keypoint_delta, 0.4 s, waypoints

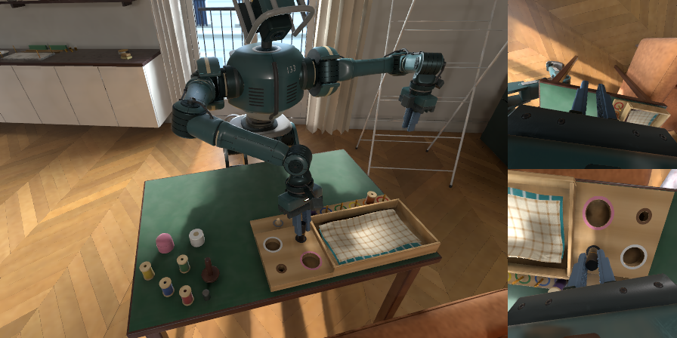R 115 598 513, 10 98 -17, -85 0 -53, 18. L 516 482 857, 1 100 -1, 23 -1 -97, 16. Base. Camera 666, -2 61 80, 100 3 0

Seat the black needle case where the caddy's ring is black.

R500506500496501498504501503 L500500500499501500499501500 B500499500
